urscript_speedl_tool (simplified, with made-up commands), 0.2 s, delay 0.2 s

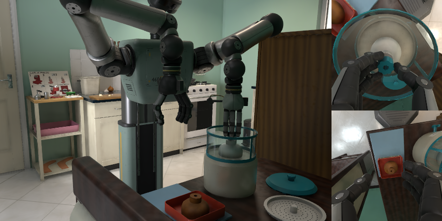R 20 199 921, 0 100 0, 85 0 52, 60, tips 0 -40 145, 23 40 146, 0 38 147, -23 40 146. L 250 272 1039, 0 100 0, 20 0 98, 27, tips 0 21 145, 23 -14 145, 0 -24 147, -23 -14 145. Base. Camera 1252, 0 18 98, 100 0 0

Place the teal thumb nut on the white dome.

right: speedl(in_tool([0.000, 0.000, 0.000, 0.00, 0.00, 0.00]), a=5)
right: rq_move(134)
right: set_thumb([0.000, 0.000, 0.000])
right: set_index([0.000, 0.000, 0.000])
right: set_middle([0.000, 0.000, 0.000])
right: set_ring([0.000, 0.000, 0.000])
left: speedl(in_tool([-0.003, -0.001, 0.005, 0.00, 0.00, 0.00]), a=5)
left: rq_move(230)
left: set_thumb([0.000, 0.000, 0.000])
left: set_index([0.000, 0.000, 0.000])
left: set_middle([0.000, 0.000, 0.000])
left: set_ring([0.000, 0.000, 0.000])
set_base([0.000, 0.000, 0.00])
